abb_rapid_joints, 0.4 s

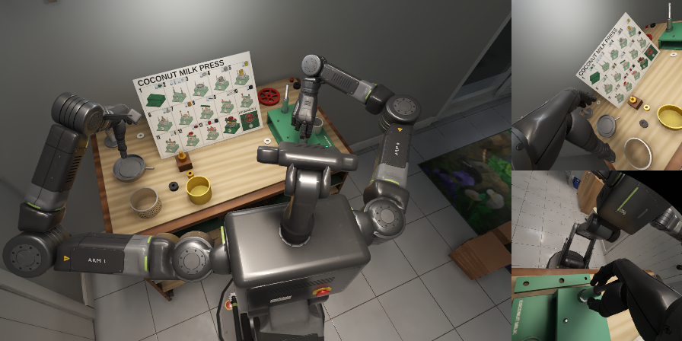R joints 103 34 -97 74 133 -107 -111, 445 -181 147, 0 0 -100, -91 41 0, 22, tips 15 28 125, 24 65 126, 6 66 125, -10 40 66, -21 39 59. L joints 124 80 -78 112 97 -94 24, 372 369 320, 0 0 -100, -98 18 0, 96, tips 15 12 123, 21 -106 124, 4 -106 125, -13 -107 122, -28 -104 102. Torso joints 294. Base. Camera -229 139 977, 54 -12 -83, -19 -98 1
T_ROB_R: MoveAbsJ [102.6,33.8,-96.7,73.9,132.7,-106.7,-110.5], vmax, fine, tool0;
T_ROB_R: g_MoveTo 22.0;
T_ROB_R: Set_thumb [14.6,28.3,124.7];
T_ROB_R: Set_index [24.0,64.9,126.1];
T_ROB_R: Set_middle [6.2,65.6,125.3];
T_ROB_R: Set_ring [-9.8,40.0,66.4];
T_ROB_R: Set_little [-21.4,39.2,59.2];
T_ROB_L: MoveAbsJ [124.2,80.2,-77.7,112.3,97.3,-94.4,24.3], vmax, fine, tool0;
T_ROB_L: g_MoveTo 96.0;
T_ROB_L: Set_thumb [15.0,12.0,123.1];
T_ROB_L: Set_index [21.1,-105.7,124.2];
T_ROB_L: Set_middle [4.0,-106.2,125.3];
T_ROB_L: Set_ring [-12.5,-106.9,121.5];
T_ROB_L: Set_little [-28.1,-104.4,102.2];
Set_torso [294.0];
Set_base [0.0,0.0,0.0];

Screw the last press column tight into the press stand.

T_ROB_R: MoveAbsJ [103.6,40.7,-97.6,79.7,135.2,-94.1,-93.0], vmax, fine, tool0;
T_ROB_R: g_MoveTo 1.3;
T_ROB_R: Set_thumb [14.7,33.6,124.1];
T_ROB_R: Set_index [23.6,57.5,125.4];
T_ROB_R: Set_middle [6.3,61.4,125.5];
T_ROB_R: Set_ring [-9.9,40.8,66.3];
T_ROB_R: Set_little [-20.7,39.3,58.5];
T_ROB_L: MoveAbsJ [124.1,80.3,-77.7,112.4,97.3,-94.3,24.4], vmax, fine, tool0;
